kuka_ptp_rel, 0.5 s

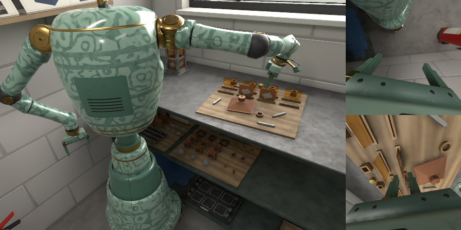R joints 116 110 -122 67 132 -96 -74, 193 -700 968, 14 24 -96, -85 52 1, 25. L joints -10 52 -54 96 33 -55 103, 131 324 646, 1 1 -100, -56 83 0, 110. Torso joints 402. Base. Camera -871 -263 1497, 84 4 -54, 1 -100 -6

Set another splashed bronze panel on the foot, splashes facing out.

R: PTP_REL {A1 1.63, A2 -1.19, A3 -6.13, A4 -0.81, A5 -0.05, A6 5.38, A7 -2.80}
R: GRIP(24.7)
